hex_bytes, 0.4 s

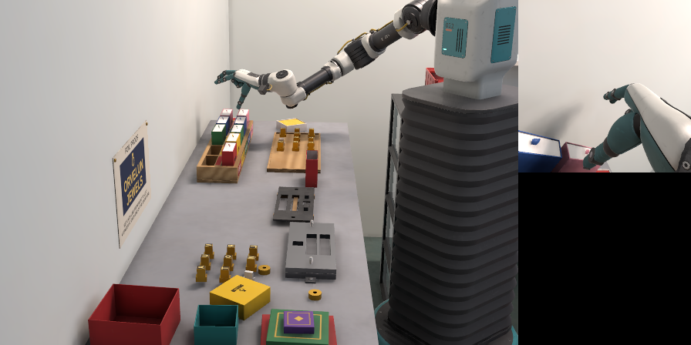R -109 563 2404, -63 69 36, -63 -73 28, 96, tips 15 -12 123, 24 104 125, 7 106 126, -10 40 66, -21 39 60. Base. Camera 738, 0 34 94, 100 0 0

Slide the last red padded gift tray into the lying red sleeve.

57D9D09C09B4901E1F000800800800800800800800800800800800800800800800800800800
